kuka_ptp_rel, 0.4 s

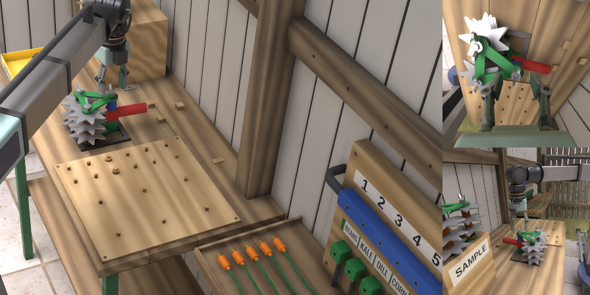R joints 45 92 177 177 0 -92 -57, 629 -573 108, 0 0 -100, 21 -98 0, 51. Torso joints 665. Base. Camera -866 -1 1184, 67 -41 -62, -46 -88 10

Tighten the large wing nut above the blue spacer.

PTP_REL {A1 0.00, A2 0.00, A3 0.1, A4 0.1, A5 -0.02, A6 -0.06, A7 -51.78}
